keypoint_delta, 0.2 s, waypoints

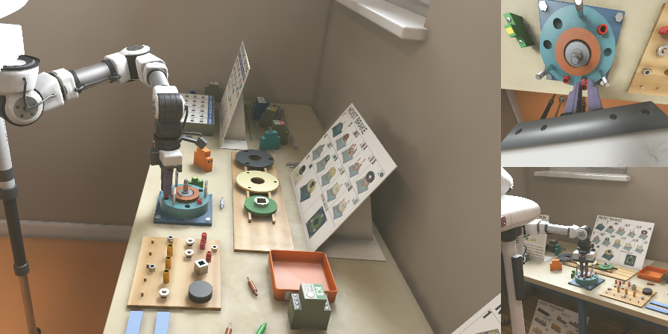R -154 608 1032, 0 100 0, 40 0 -92, 12. Base. Camera 684, 5 45 89, 99 -11 0

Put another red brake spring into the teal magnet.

R500506500502500496498500504 B500500500
